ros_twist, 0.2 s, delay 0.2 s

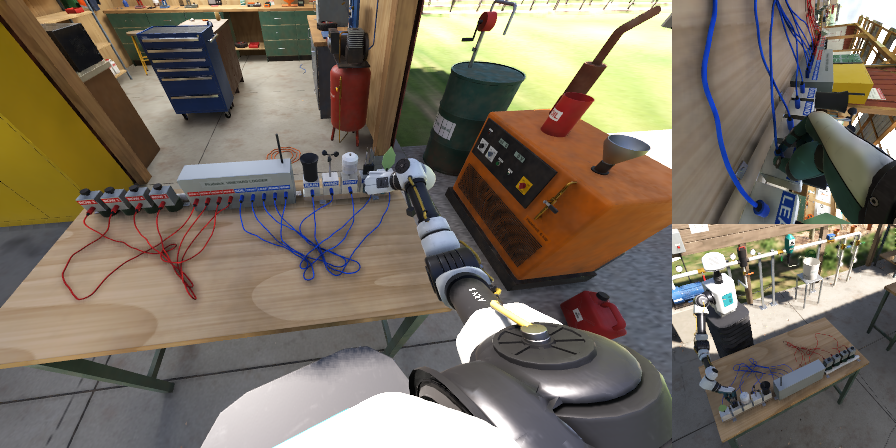R 645 -405 66, 70 -19 -69, 26 96 0, 0, tips 16 37 124, 16 59 126, 7 45 63, -10 43 56, -22 41 51. Base. Head -22 48. Camera 69 -33 635, 61 -25 -75, -37 -93 0

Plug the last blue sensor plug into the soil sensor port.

twist: {linear: {x: 0.002, y: -0.001, z: 0.002}, angular: {x: 0.00, y: 0.00, z: 0.00}}
gripper: {position: 0.000}
thumb: {thumb_x: 0.000, thumb_y: 0.000, thumb_z: 0.000}
index: {index_x: 0.000, index_y: 0.000, index_z: 0.000}
middle: {middle_x: 0.000, middle_y: 0.000, middle_z: 0.000}
ring: {ring_x: 0.000, ring_y: 0.000, ring_z: 0.000}
little: {little_x: 0.000, little_y: 0.000, little_z: 0.000}
cmd_vel: {linear: {x: 0.000, y: 0.000}, angular: {z: 0.00}}
head: {pan: 0.00, tilt: 0.00}
